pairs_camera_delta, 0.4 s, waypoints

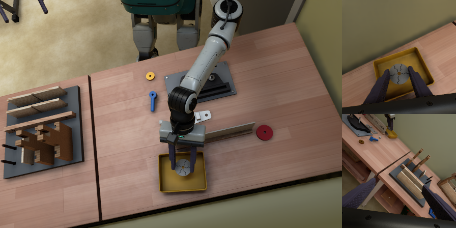R -541 -373 896, 39 90 20, -76 44 -49, 128. L 39 171 785, 3 80 60, -98 -10 19, 50. Base. Camera 867, -14 -33 -93

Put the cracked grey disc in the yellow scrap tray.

R: position x=+0 y=+0 z=+0 | L: position x=+0 y=+2 z=+5 rotation rx=-0.2 ry=-0.1 rz=+0.2 grip=-10 | base forward=+0 left=+0 turn_left=+0.0
